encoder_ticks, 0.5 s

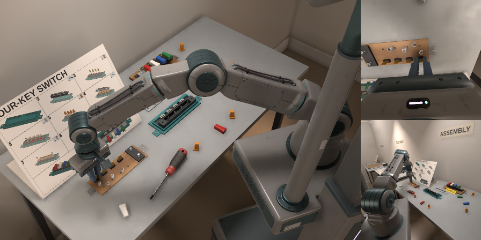R joints -70 62 16 59 -16 62 55, 210 657 33, 0 0 -100, -50 87 0, 11. Torso joints 493. Base. Camera -538 646 1076, 63 -22 -75, -33 -95 1
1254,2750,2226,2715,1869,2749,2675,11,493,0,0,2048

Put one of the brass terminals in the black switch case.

1321,2636,2237,2859,1876,2721,2643,0,493,0,0,2048
